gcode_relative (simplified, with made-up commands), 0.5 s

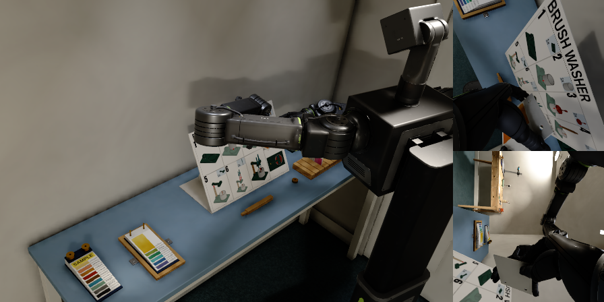R 440 110 287, 45 76 -46, -61 64 47, 0, tips 13 34 105, 20 45 105, 6 44 105, -8 36 47, -18 35 43. L 486 158 269, 56 -69 -46, 16 -45 88, 81, tips 13 10 103, 20 -88 105, 5 -88 105, -8 -33 56, -18 -33 50. Base. Camera -639 964 1157, 69 -43 -58, -48 -88 8

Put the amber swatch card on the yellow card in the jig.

T2 G91 G1 X0.0 Y0.0 Z0.0 A0.0 B0.0 C0.0 S60.4
T2 M100 (thumb) 0.2 -9.7 1.6
T2 M100 (index) 0.0 4.6 0.7
T2 M100 (middle) 0.0 5.2 0.5
T2 M100 (ring) 0.0 -0.1 -3.0
T2 M100 (little) -0.2 0.0 -2.0
